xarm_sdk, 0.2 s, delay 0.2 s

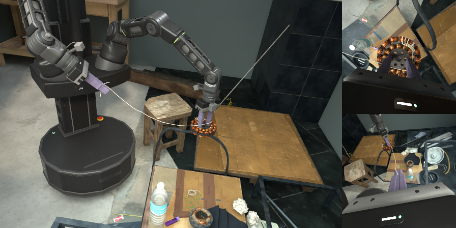R 484 -95 737, 32 66 -68, 90 -44 0, 0. L 610 359 489, 0 0 -100, 8 100 0, 42. Camera 1296 -472 1212, -63 56 -54, 62 78 9
right.set_servo_cartesian([483.8, -95.2, 737.3, -179.7, -47.1, 63.5])
right.set_gripper_position(0)
left.set_servo_cartesian([610.5, 359.5, 489.2, -180.0, -0.2, 175.2])
left.set_gripper_position(322)

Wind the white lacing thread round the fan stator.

right.set_servo_cartesian([483.3, -96.7, 737.4, -179.6, -47.0, 63.5])
left.set_servo_cartesian([610.3, 359.4, 493.3, -180.0, -0.2, 175.1])
left.set_gripper_position(436)
